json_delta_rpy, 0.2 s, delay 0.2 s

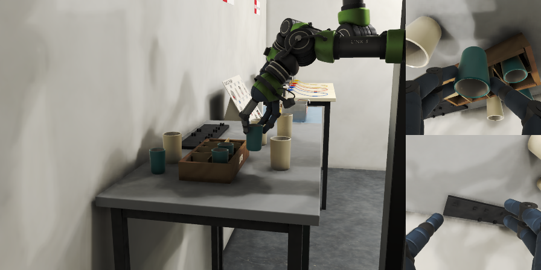R 303 -498 194, 40 15 -91, -27 96 4, 77, tips 0 -48 146, 12 47 147, -12 46 147. L 378 126 134, 26 -31 -92, 77 63 0, 37, tips 0 27 145, 12 -27 147, -12 -27 146. Base. Camera 452 1235 355, 6 -98 -21, -100 -5 -2

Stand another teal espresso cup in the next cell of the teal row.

{"right": {"position": {"x": 0.5, "y": 0.0, "z": -0.1}, "grip": 0.62}, "left": {"position": {"x": 19.5, "y": -33.2, "z": -7.1}, "rotation": {"roll": 0.1, "pitch": -0.2, "yaw": -0.8}, "grip": 0.18}}
